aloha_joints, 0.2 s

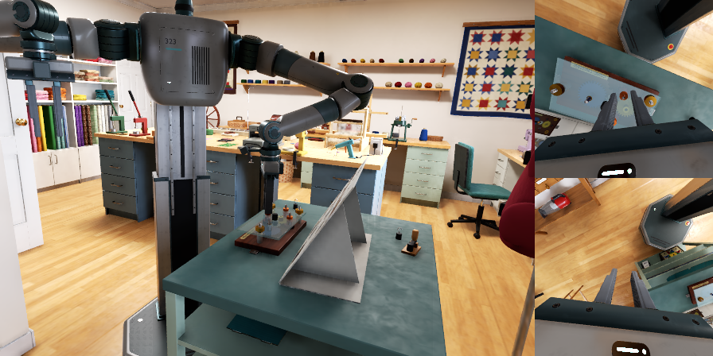R joints 70 76 -67 136 -91 95 -133, 403 -379 337, 0 0 -100, -20 98 0, 33. L joints 68 47 -117 130 -132 70 -11, 361 221 75, 0 0 -100, -96 27 0, 33. Torso joints 925. Base. Camera 1350 -190 442, -90 37 -24, 37 93 4
[1.195, 0.815, -2.045, 2.272, -2.300, 1.220, -0.186, 0.26, 1.218, 1.329, -1.177, 2.376, -1.594, 1.666, -2.315, 0.25, 0.925, 0.000, 0.000, 0.000]

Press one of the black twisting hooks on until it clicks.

[1.270, 0.892, -2.056, 2.346, -2.252, 1.232, -0.211, 0.26, 1.220, 1.329, -1.176, 2.377, -1.592, 1.667, -2.314, 0.25, 0.924, 0.000, 0.000, 0.000]
